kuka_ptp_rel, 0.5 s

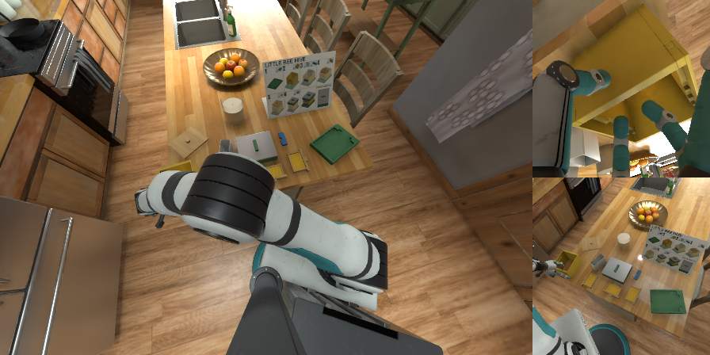R joints -91 43 95 -35 33 82, 129 633 128, 31 24 -92, 73 56 39, 47, tips 0 -31 147, 113 -36 129, 18 26 147, -19 25 147, -113 -36 129. Torso joints 855. Base. Camera -2 208 858, 40 12 -91, 29 -96 0

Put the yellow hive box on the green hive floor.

PTP_REL {A1 -0.08, A2 2.78, A3 -0.53, A4 -2.18, A5 -1.79, A6 2.64}
GRIP(30.1)
SET_thumb({thumb_x 0.0, thumb_y 8.2, thumb_z 0.0})
SET_middle({middle_x -4.1, middle_y -5.6, middle_z 0.1})
SET_ring({ring_x 4.2, ring_y -5.9, ring_z 0.1})
